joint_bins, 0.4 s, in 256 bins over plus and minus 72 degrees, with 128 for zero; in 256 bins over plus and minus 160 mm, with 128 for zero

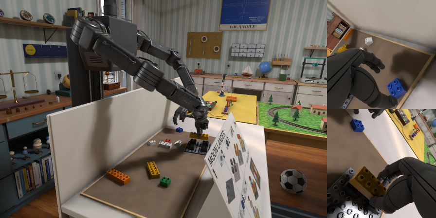R joints 62 5 -103 53 109 -33 -64, 513 83 72, 11 1 -99, -6 100 0, 26, tips 13 20 104, 21 58 106, 5 58 105, -8 36 48, -18 35 43. L joints 64 56 -110 90 121 -47 -105, 364 239 72, 0 0 -100, 41 91 0, 56, tips 12 -5 104, 20 -73 105, 6 -73 105, -9 -33 56, -18 -33 50. Torso joints 843. Base. Camera 644 -920 481, -30 91 -27, 95 32 3

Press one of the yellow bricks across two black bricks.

127 128 128 127 128 129 128 34 127 127 129 128 128 128 128 128 128 128 128 128 128 128 128 128 128 128 127 129 128 127 178 128 128 128 128 128 128 128 128 128 128 128 128 128 128 128 128 128 128 128
